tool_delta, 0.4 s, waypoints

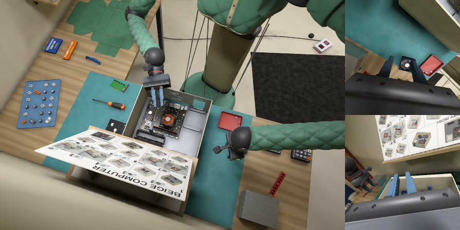R -65 819 364, 9 17 -98, -99 15 -7, 18. L 243 964 201, -1 100 0, -7 0 100, 46. Base. Camera 1138, -1 93 36, 100 1 0

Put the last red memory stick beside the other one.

R501461516509500566500 L410437533500500465500 B500500500
